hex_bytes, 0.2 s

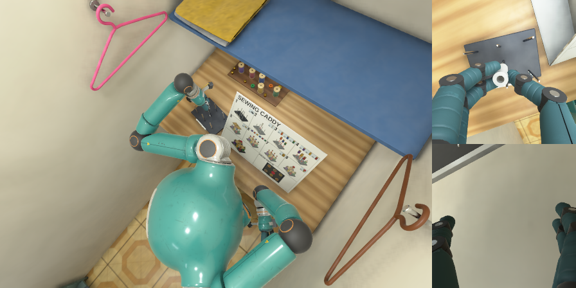R 84 964 -161, 6 1 -100, 36 93 3, 126, tips 0 -75 146, 12 74 147, -12 74 147. L -163 913 479, 19 97 12, 41 3 -91, 6, tips 0 11 145, 12 -13 146, -12 -12 146. Base. Camera 1073, -12 95 29, 99 13 0

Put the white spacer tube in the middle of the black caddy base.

8008008008008008000008008008008008008008008008007AA80D978800800800FFF800800800800800800800800800800800800
